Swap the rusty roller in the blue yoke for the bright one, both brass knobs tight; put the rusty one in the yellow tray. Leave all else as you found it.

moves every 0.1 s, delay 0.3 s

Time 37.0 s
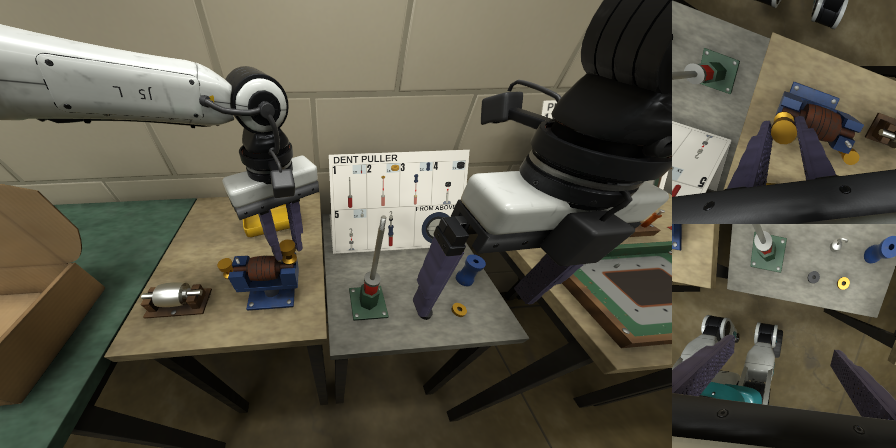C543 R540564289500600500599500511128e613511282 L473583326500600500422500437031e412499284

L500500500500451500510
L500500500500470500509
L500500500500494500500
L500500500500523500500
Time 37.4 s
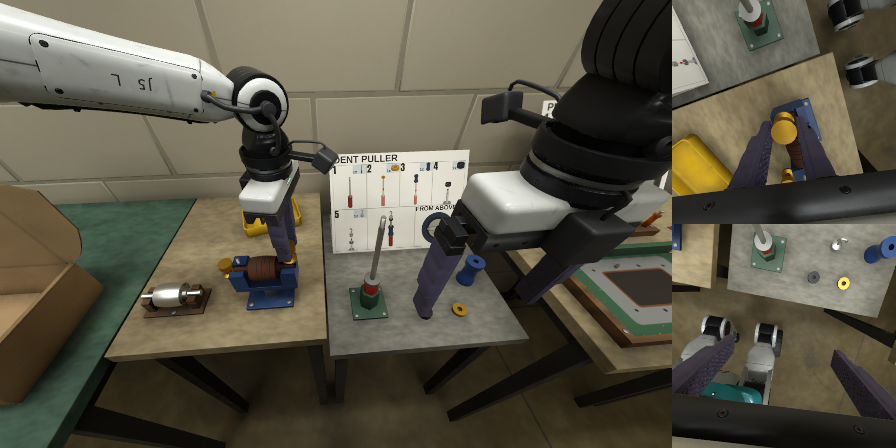C543 R540564289500600500599500511128e613511282 L473583326500600500498500400031e416493282

L500501500500547500500
L499501500500557500500
L500500500500559500500
L500500500500559500500
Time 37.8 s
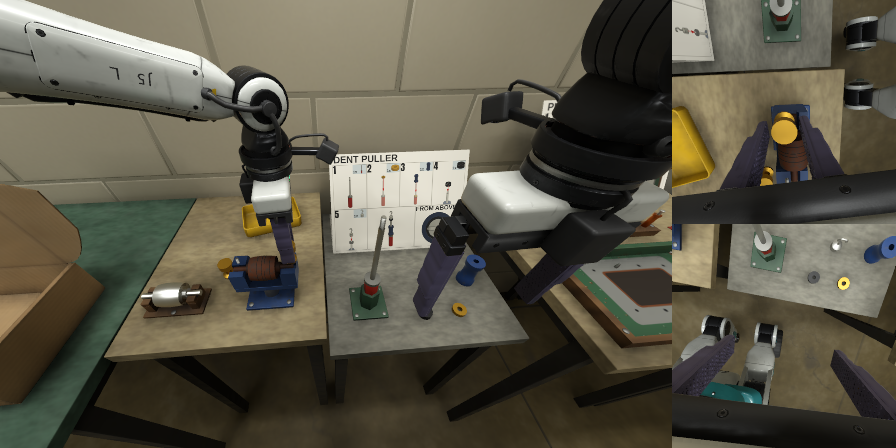C543 R540564289500600500599500511128e613511282 L473583326500600500510500400040e416492282

L500500500500559500500
L500500500500559500500e495510503
L500500500500559500500
L500500500500559500500
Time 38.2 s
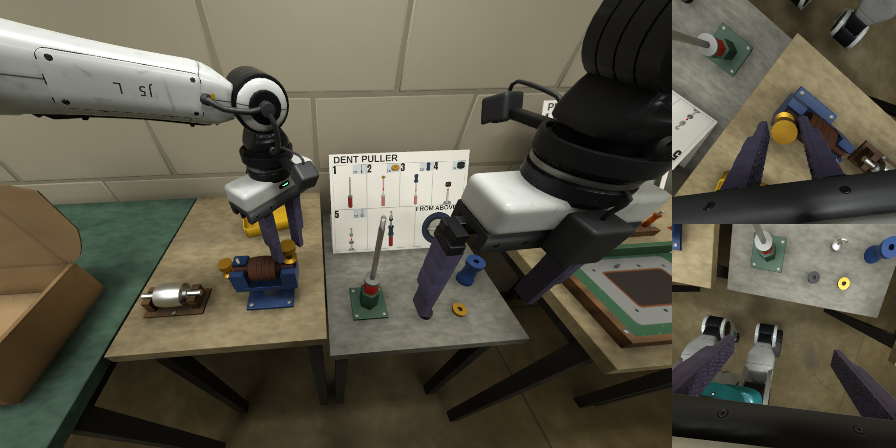C543 R540564289500600500599500511128e613511282 L473583326500600500430500429040e413499284

L500500500500559499500
L500500500500559499500
L500500500500559500500e498507502
L500501500501559500500
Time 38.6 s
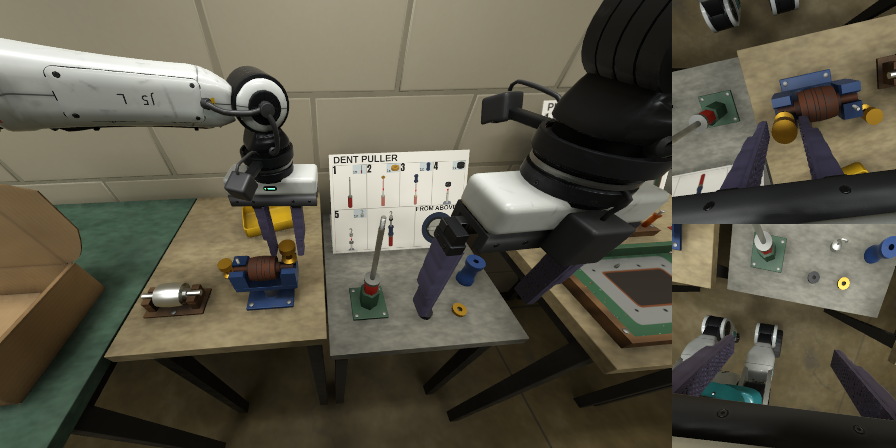C543 R540564289500600500599500511128e613511282 L473583326500600500400500510040e411504286

L500500500500559500500
L500500500500559500500
L500500500500559500500
L500500500500559500500e499508502
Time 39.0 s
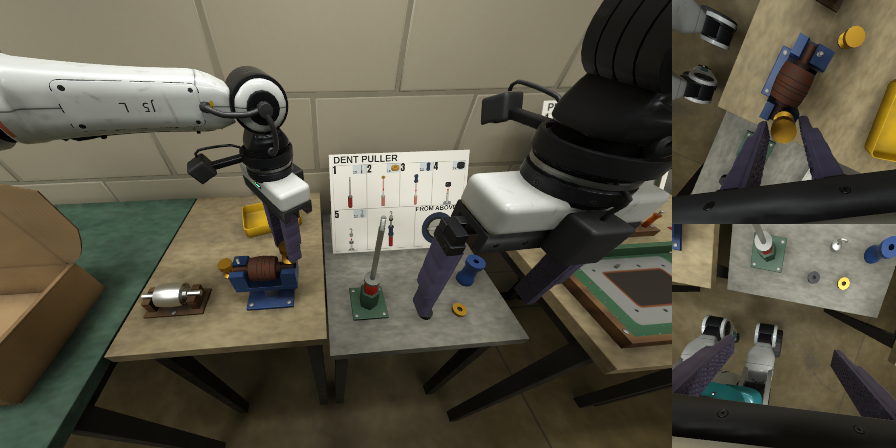C543 R540564289500600500599500511128e613511282 L473583326500600500445500583040e409508287

L500500500500559500500
L500501500500559500500
L500500500500559500500e499505501
L500500500500559500500
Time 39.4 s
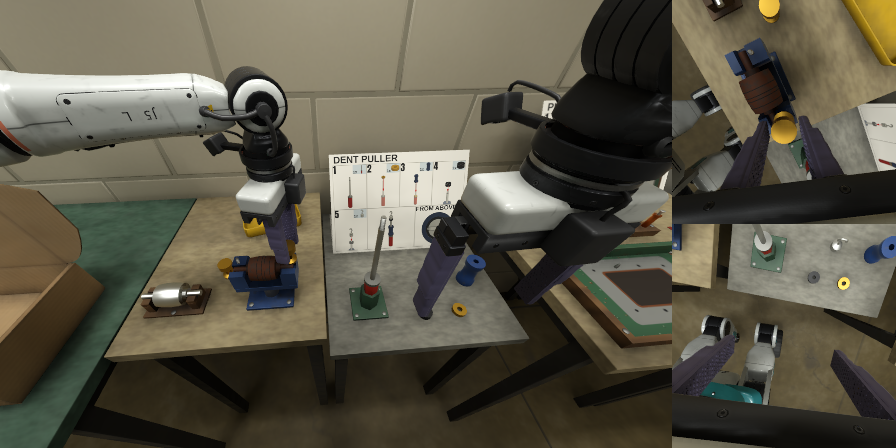C543 R540564289500600500599500511128e613511282 L473583326500600500530500595040e408512288

L500500500500559500500
L500500500500559500500
L500500500500559500500
L500500500500559500500e501503501
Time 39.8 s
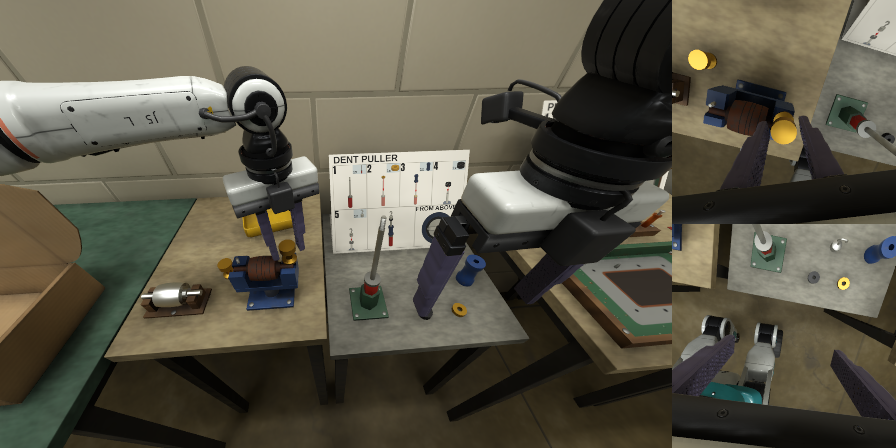C543 R540564289500600500599500511128e613511282 L473583326500600500593500536040e407515289

L500500500500555500478
L500500500500535500500
hold
hold
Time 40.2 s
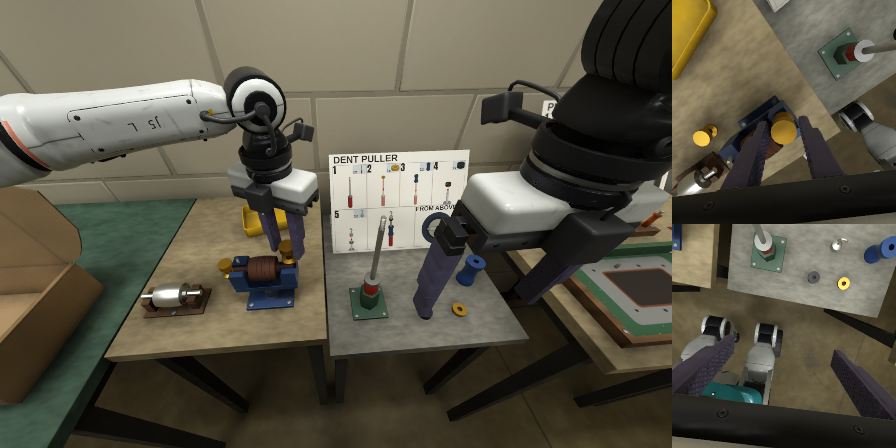C543 R540564289500600500599500511128e613511282 L473583326500600500587499451040e407518289

hold
hold
hold
hold
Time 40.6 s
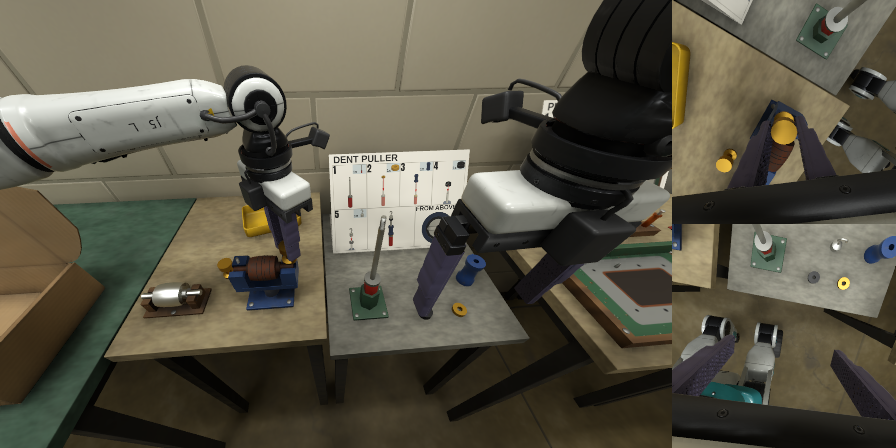C543 R540564289500600500599500511128e613511282 L473583326500600500568499427031e407519289

L500500500500476500500
L500500500500451500500
L500500500500442500500
L500500500500441500500e501492499
L500500500500441500500
L500500500500441500500
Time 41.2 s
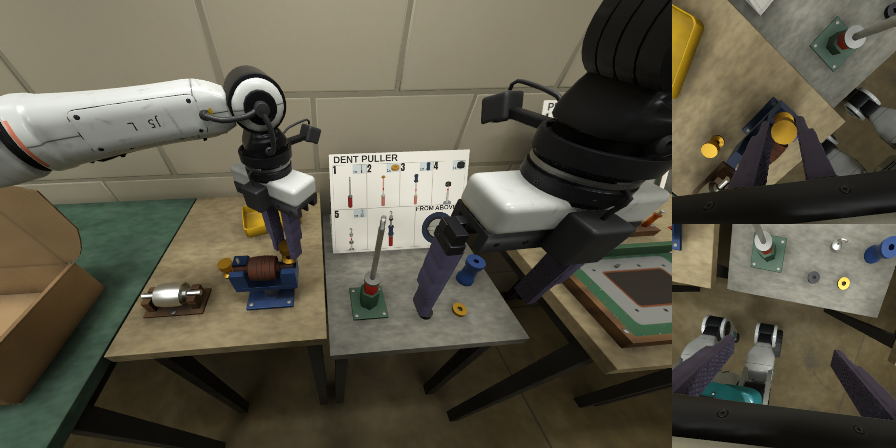C543 R540564289500600500599500511128e613511282 L473583326501600500589499455031e407518289

L500500500500441500500
L500500500500441500500e503491499
L500500500500441500500
L500500500500441500500
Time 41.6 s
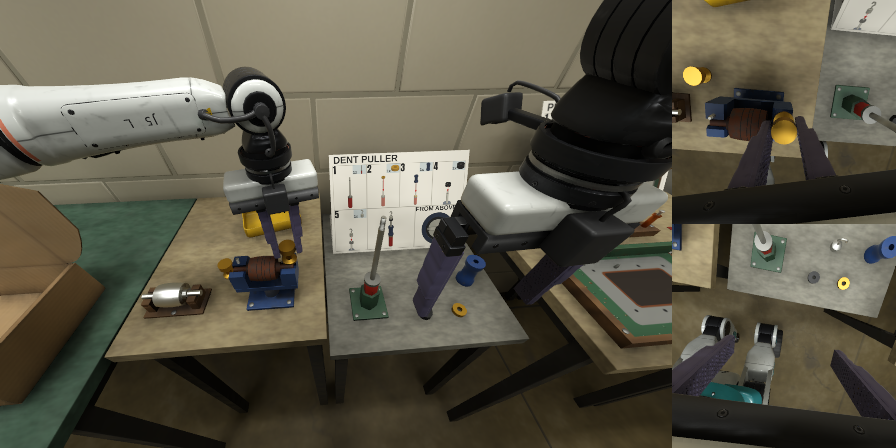C543 R540564289500600500599500511128e613511282 L473583326501600500595499530031e407516289

L500500500500440500500
L500500500500440500500e503490498
L500501500500441500500
L500501501500441500500
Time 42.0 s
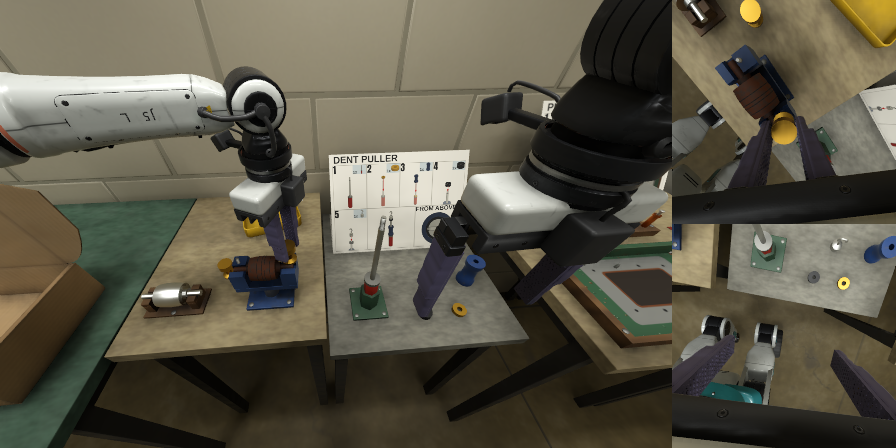C543 R540564289500600500599500511128e613511282 L473583326500600501526499597031e408512288

L500501501500441500500
L500501501500441500500e504489497
L500501501500441500500
L500501501500441500500
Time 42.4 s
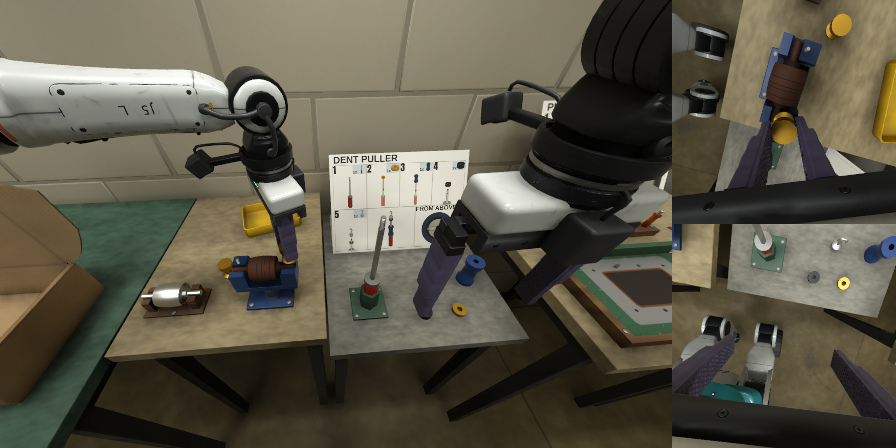C543 R540564289500600500599500511128e613511282 L473583326500600501441499581031e409508287

L500501501500441500500
L500501501500441500500
L500501501500441500500e505487496
L500501501501441500500
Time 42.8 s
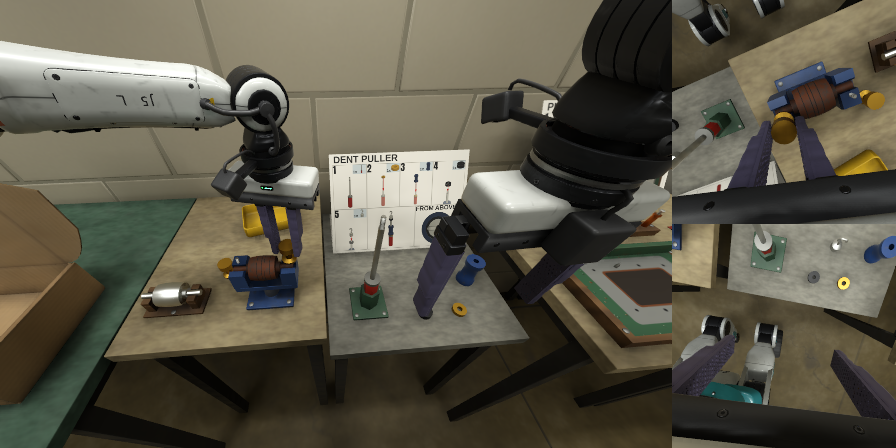C543 R540563289500600500599500511128e613511282 L473582326499600500400499505031e411504286

L500501501501440500500
L500501501500440500500
L500501500500441500500
L500501500500446500510
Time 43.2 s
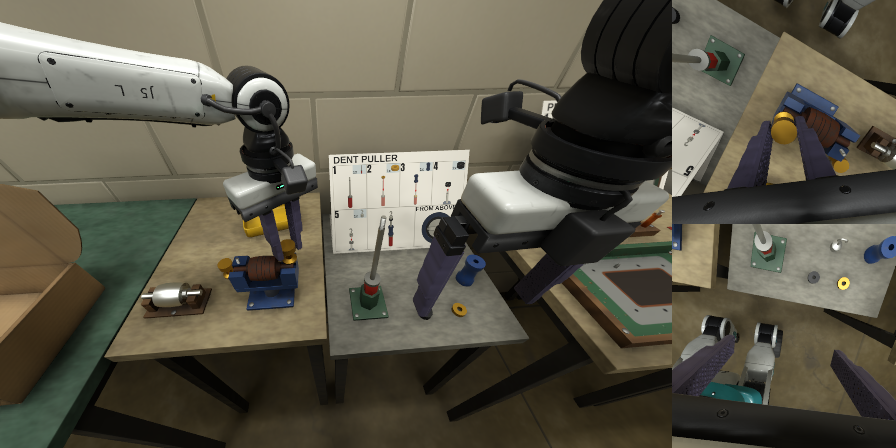C543 R540564289500600500599500511128e613511282 L473583326500600500433499426031e413499284

L500501500500466500509
L500501500500491500500
L500501500500522500500e499502501
L500500500500547500500
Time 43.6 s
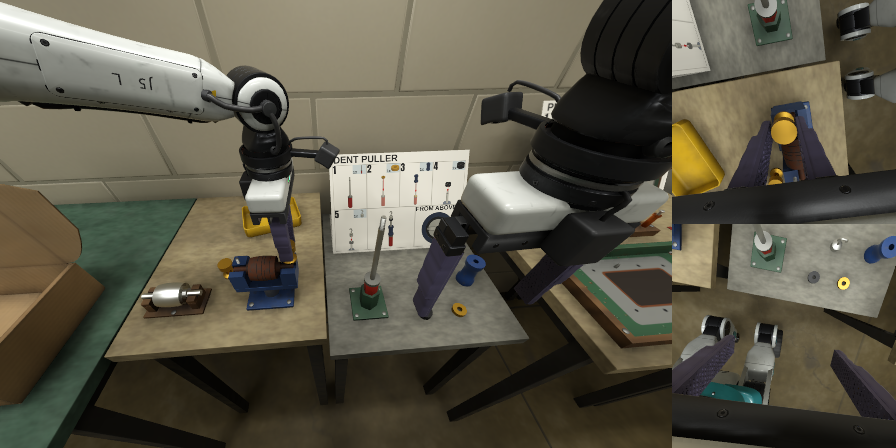C543 R540564289500600500599500511128e613511282 L473583326500600499514499401031e416494283

L500500500500558500500
L500500501501559500500
L500500500501559500500
L500500499500559500500
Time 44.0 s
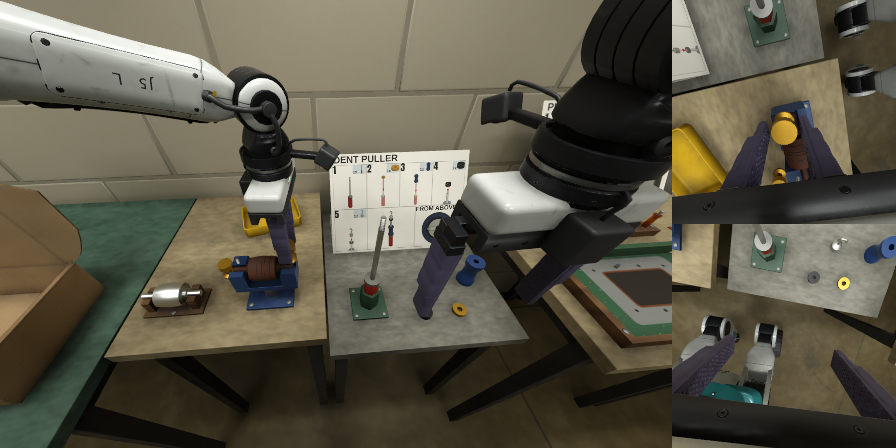C543 R540564289500600500599500511128e613511282 L473583326500600499489499401040e415495283

L500499500500559500500
L500500501500559500500
L500500500500559500500e497509503
L500500500500559500500
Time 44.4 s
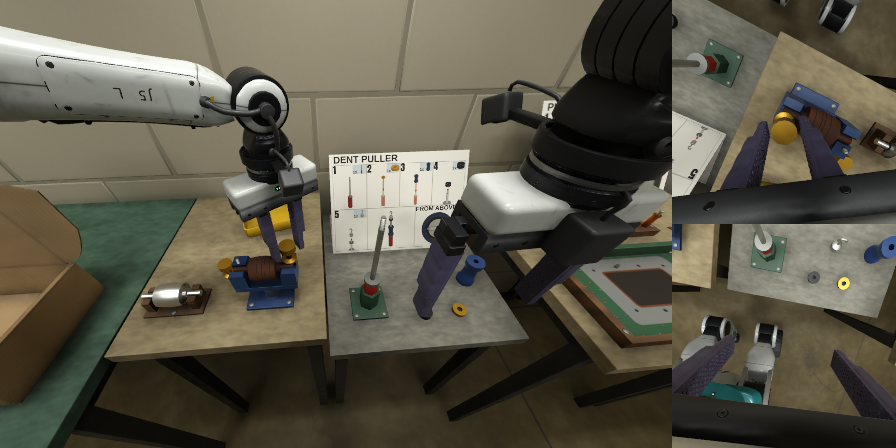C543 R540564289500600500599500511128e613511282 L473583326500600500416500446040e412501285

L500500500500559500500
L500500500500559500500
L500500500500559500500
L500500500500559500500e499507502
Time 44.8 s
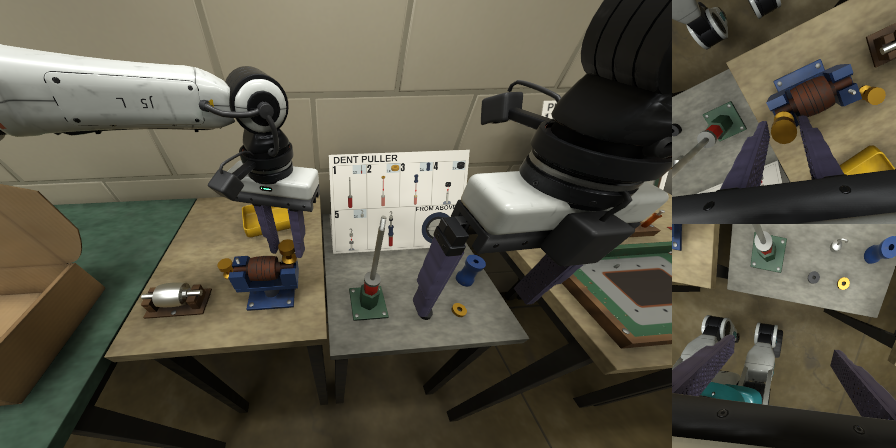C543 R540564289500600500599500511128e613511282 L473583326500600500405500532040e410506286

L500500500500559500500
L500500500500559500500
L500500500500559500500
L500500500500559500500
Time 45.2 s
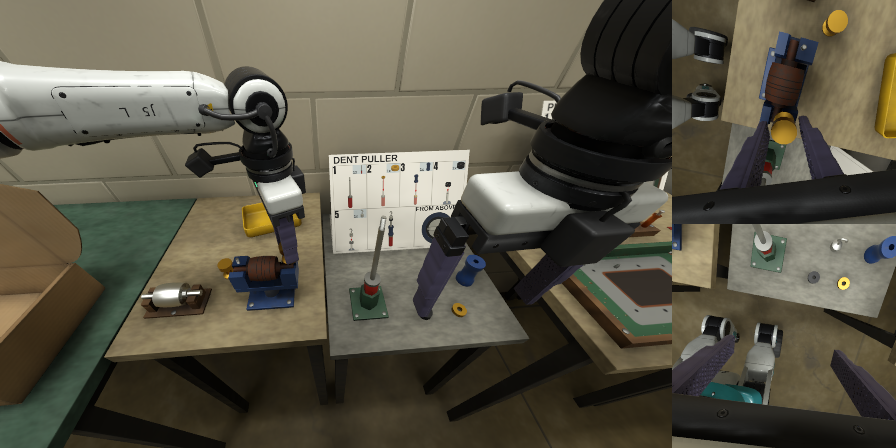C543 R540564289500600500599500511128e613511281 L473583326500600500465500594040e409510287

L500500500500559501500e501505502
L500500500500559501500
L500500500500559500500
L500500500499559500500
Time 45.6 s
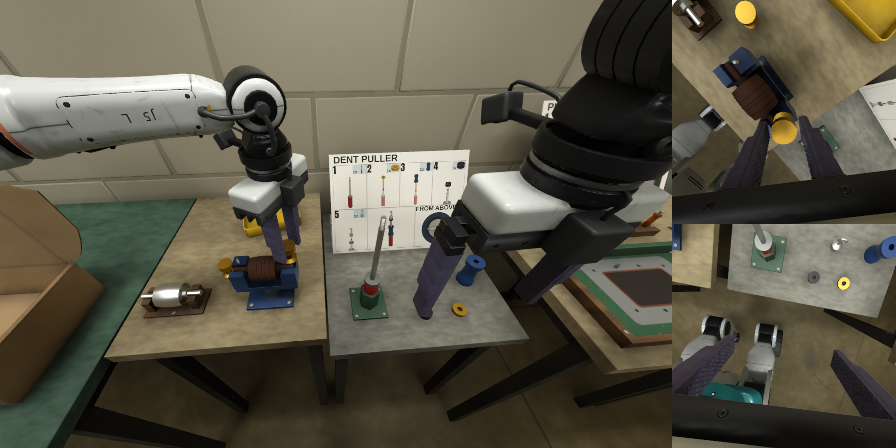C543 R540564289500600500599500511128e613511281 L473583326500600500551499586040e408514288

L500500500500559500500
L500500500500559500500e499503500
L500500500500559500500
L501500500500555501478
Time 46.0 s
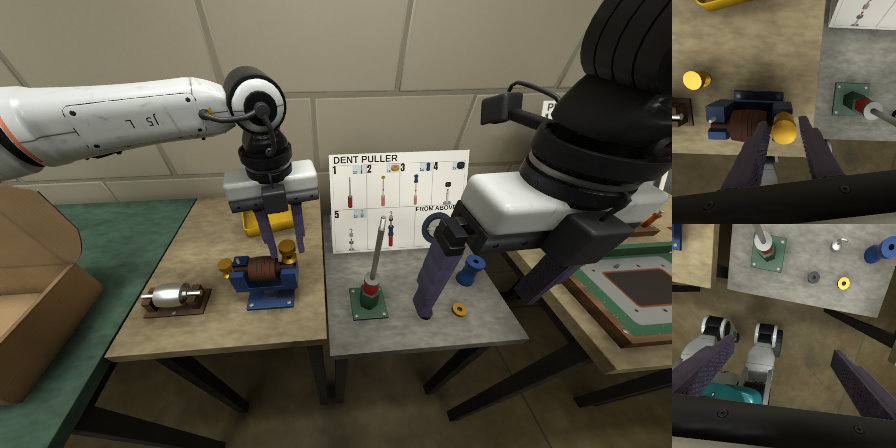C543 R540564289500600500599500511128e613511282 L473583326500600500599500515040e407517289

L500500500500534501500
L500500500500512500500
hold
hold
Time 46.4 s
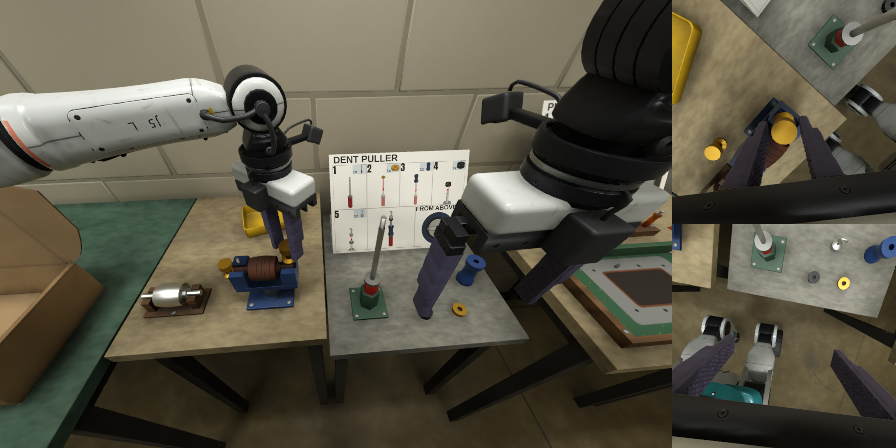C543 R540564289500600500599500511128e613511281 L473582326500600500575500434040e408519289

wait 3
L500500500500476500500
L500500500500451500500
L500500500500442500500
L500500500500441500500e500491498
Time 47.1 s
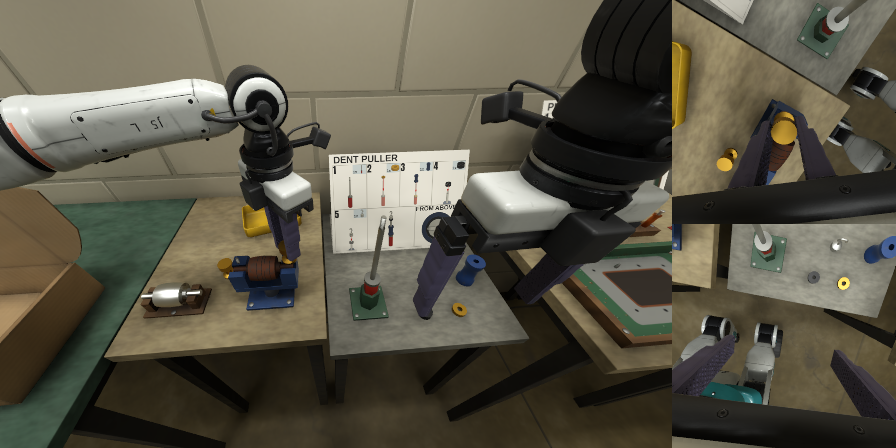C543 R540564289500600500599500511128e613511282 L473582326500600500568500427031e408519289

L500500500500441500500
L500500500500441500500
L500500500500441500500
L501500500500441500500
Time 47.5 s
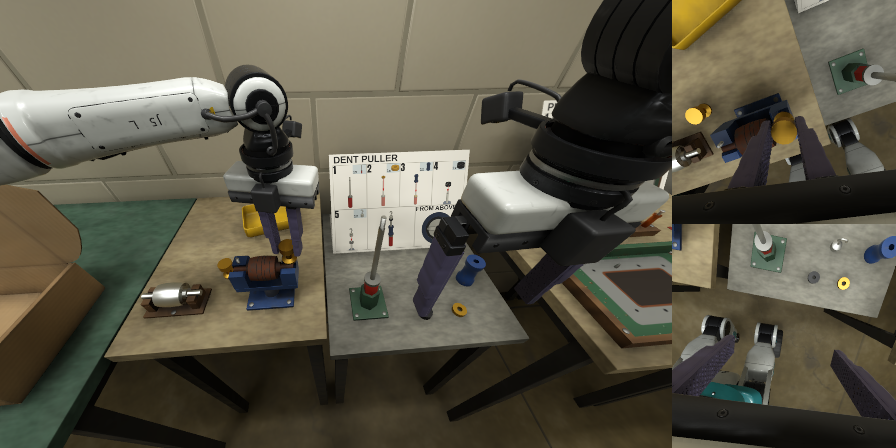C543 R540564289500600500599500511128e613511282 L473582326500600500600500498031e408517289

L501500500500441500500e501491498
L501500500500441500500
L501500500500441500500
L501500500500441500500
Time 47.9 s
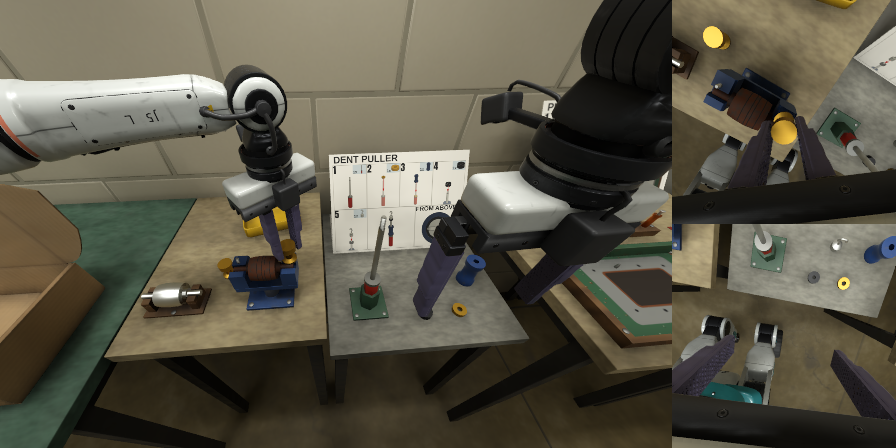C543 R540564289500600500599500511128e613511282 L473582326500600500565500576031e408514288

L501500500500441500500
L501500501500441500500e503489497
L501500501500441500500
L501500501500441500500
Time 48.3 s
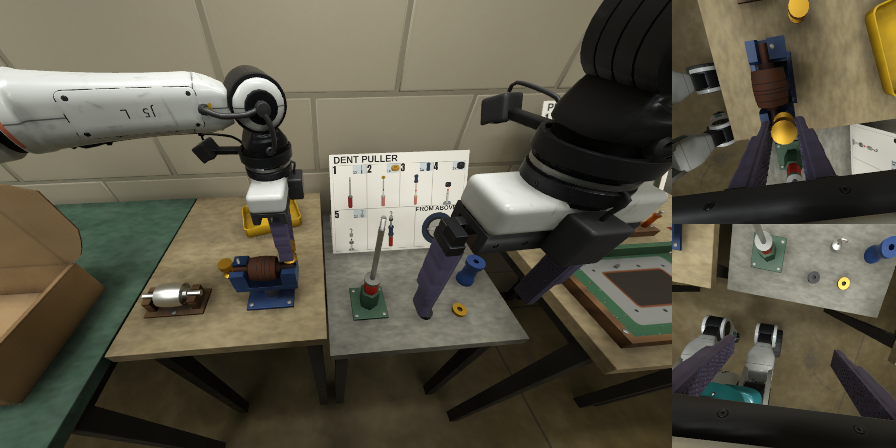C543 R540564289500600500599500511128e613511282 L473583326500600500482500598031e408511288

L501500501500441500500
L501500501500440500500
L500501501500440500500e505487497
L500501501500441500500
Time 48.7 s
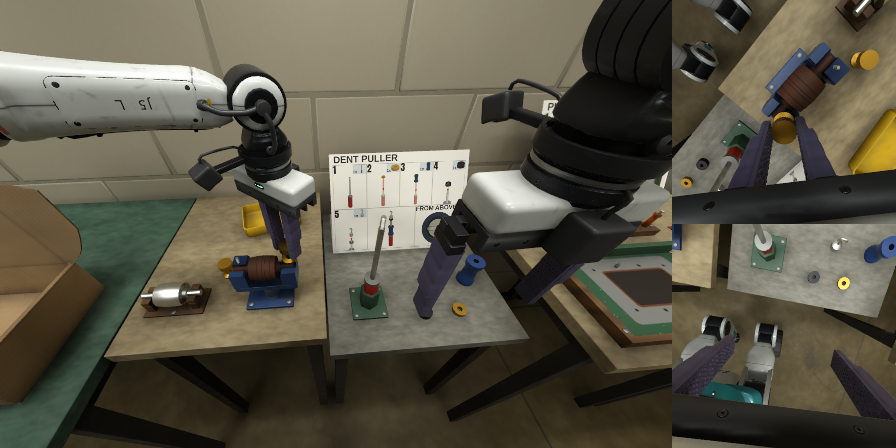C543 R540563289500600500599500511128e613511282 L473582326500600500412500548031e409506286

L500501501500441500500
L500501501500441500500
L500501501500441500500
L500501501500441500500e508486495
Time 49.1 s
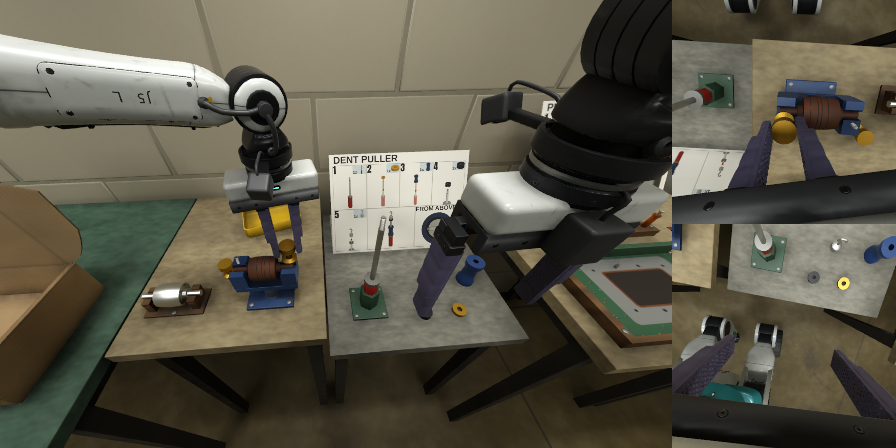C543 R540564289500600500599500511128e613511282 L473583326500600500408500462031e411502285

L500501501500441500500
L500501501500445500510
L500501500500466500509
L500501500500492500500
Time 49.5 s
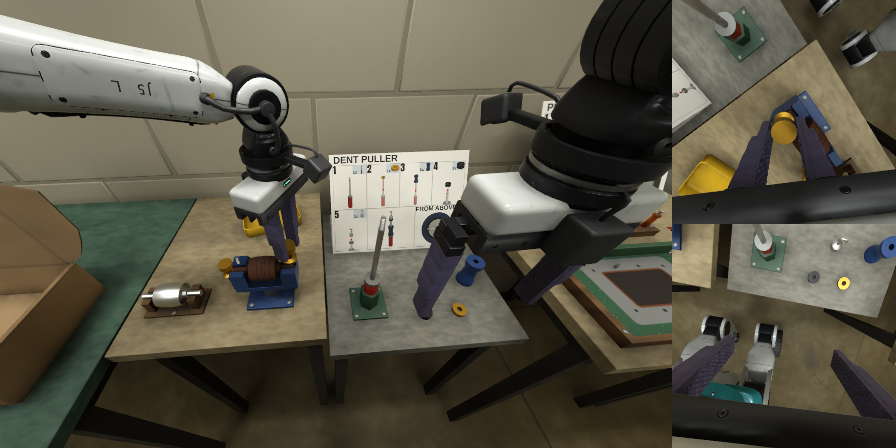C543 R540564289500600500599500511128e613511282 L473582326500600500472500404031e414496283

L500500500500522500500
L500500500500547500500
L500500500500557500500
L500500500500559500500
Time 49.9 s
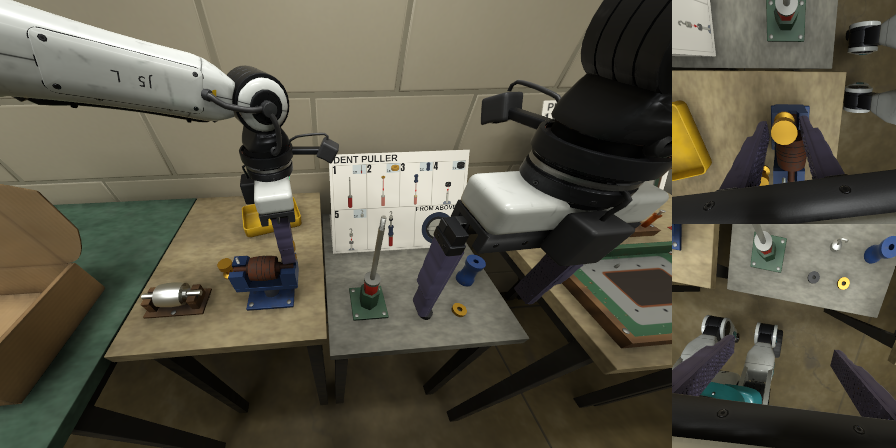C543 R540564289500600500599500511128e613511281 L473583326500600500522500402040e416493282

L500500500500559500500
L499500500500559500500e495510503
L500500500500559500500
L500500500500559500500
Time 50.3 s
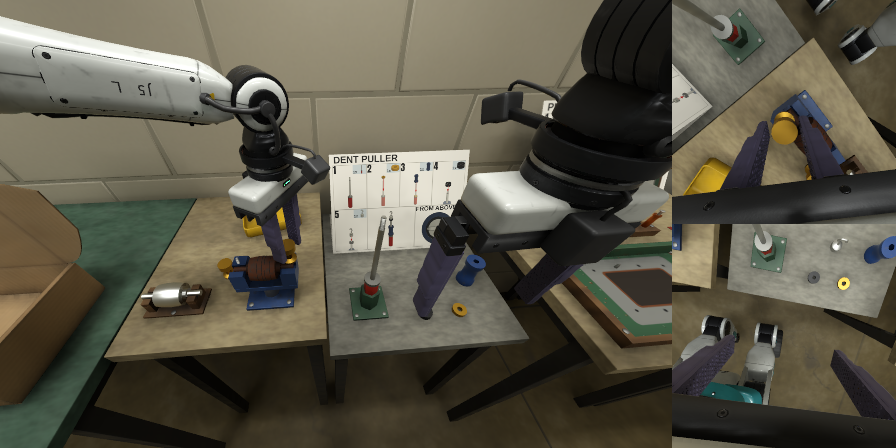C543 R540564289500600500599500511128e613511281 L473583326500600500447500415040e413499284

L500500500500559500500
L500500500500559500500
L500500500500559500500
L500500500500559500500e498507502
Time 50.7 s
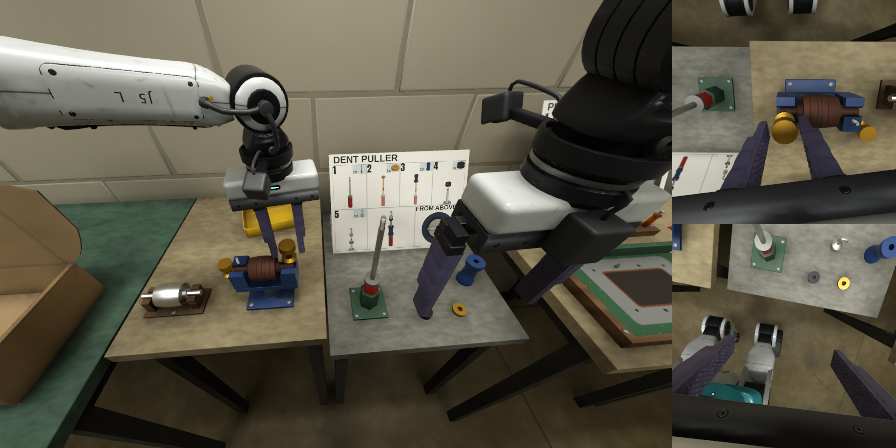C543 R540564289500600500599500511128e613511282 L473582326500600500401500488040e411503286

L500500500500559500500
R500500500 L500500500500559500500
L500501500500559500500
L500500500500559500500
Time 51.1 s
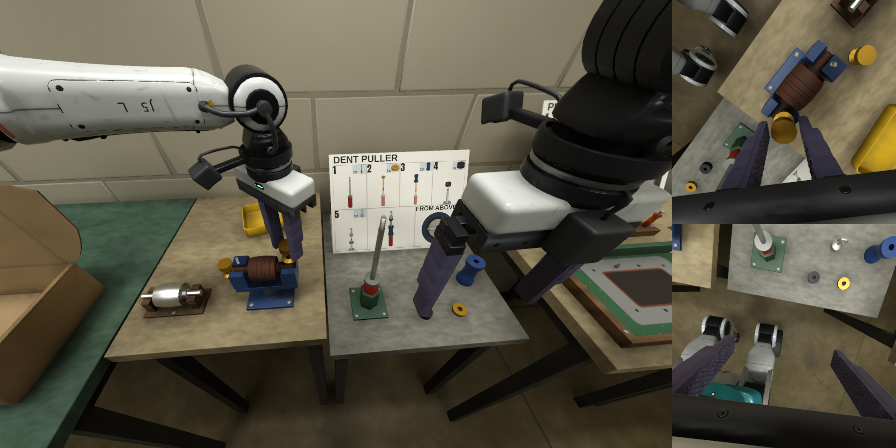C543 R540564289500600500599500511128e613511281 L473582326500600500428500570040e409508287

L500500500500559500500e498506501
L500500500500559500500
L500500500500559500500
L500500500500559500500
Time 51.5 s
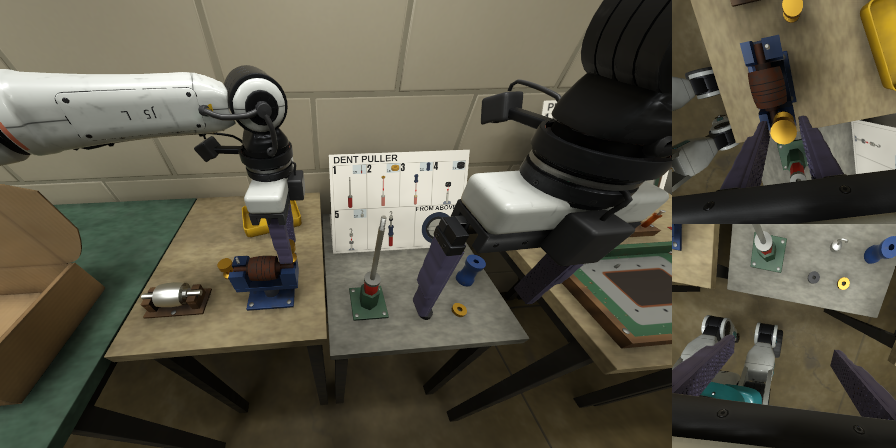C543 R540564289500600500599500511128e613511281 L473582326500600500509500600040e408512288

L500500500500559500500
L500500500500559501500e501503501
L500501500500559501500
L501500500500559500500
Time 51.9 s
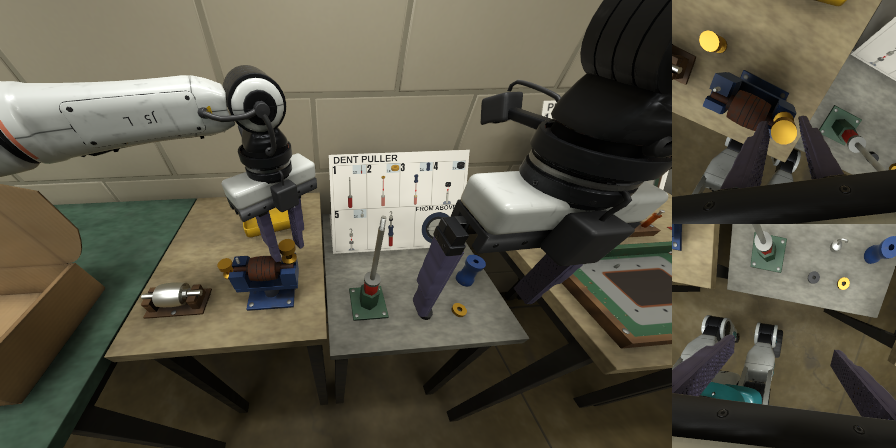C543 R540564289500600500599500511128e613511282 L473583326500600500583499556040e407516289

L500500500500559500500
L499500500500555500478
L500500500500535500500
hold
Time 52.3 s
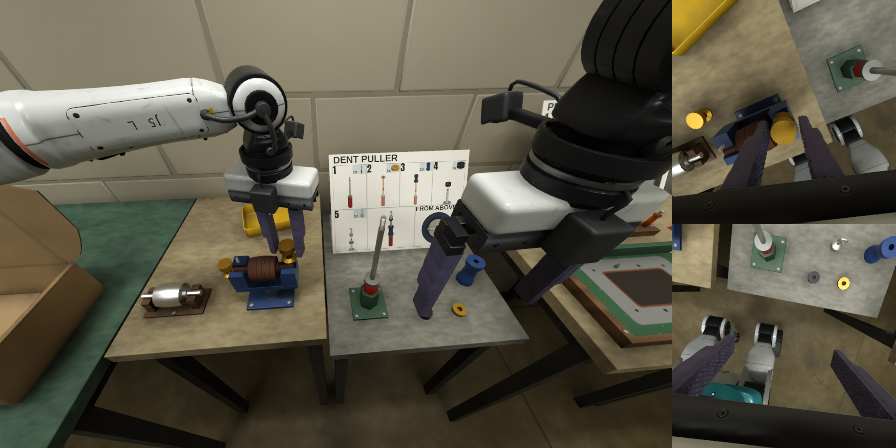C543 R540564289500600500599500511128e613511282 L473583326500600500596500471040e407518289

hold
hold
hold
L500500500500475500500e500494499
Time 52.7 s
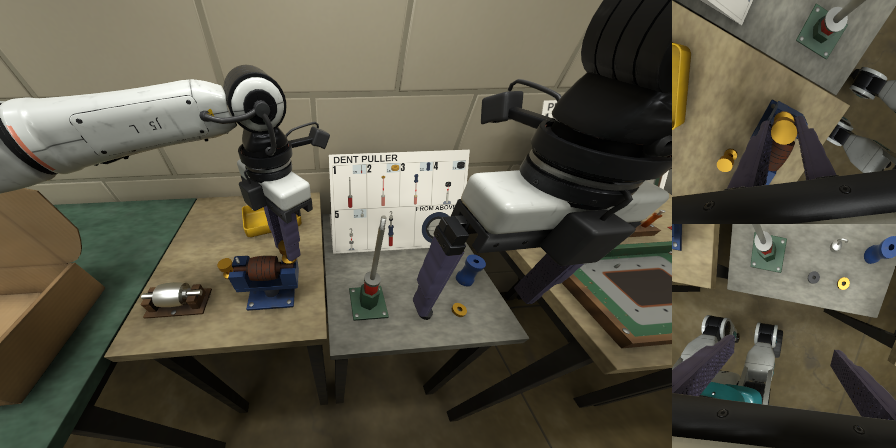C543 R540564289500600500599500511128e613511282 L473582326500600500567500426032e407520289

L500500500500451500500
L500500500500442500500
L500500500500441500500
L500500500500441500500
L500500500500441500500e502492499
